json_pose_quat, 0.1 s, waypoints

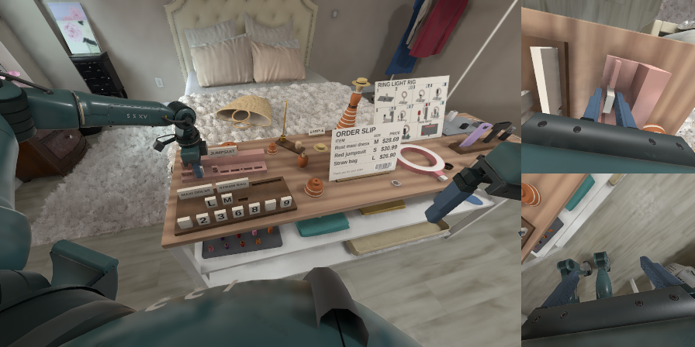R 338 -243 903, 0 0 -100, 0 -100 0, 110. L 491 364 703, 1 0 -100, 89 45 1, 24. Base. Head 17 44. Camera 108 24 1143, 69 21 -70, 29 -96 0
{"right": {"position": [0.338, -0.243, 0.903], "rotation": [0.000, -1.000, 0.000, 0.000], "gripper": 0.110}, "left": {"position": [0.491, 0.364, 0.703], "rotation": [0.004, 0.523, 0.852, 0.003], "gripper": 0.024}, "base": [0.000, 0.000, 0.000], "head": [0.297, 0.769]}

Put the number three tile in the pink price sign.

{"left": {"position": [0.490, 0.363, 0.739], "rotation": [0.005, 0.523, 0.852, 0.002]}, "head": [0.290, 0.768]}
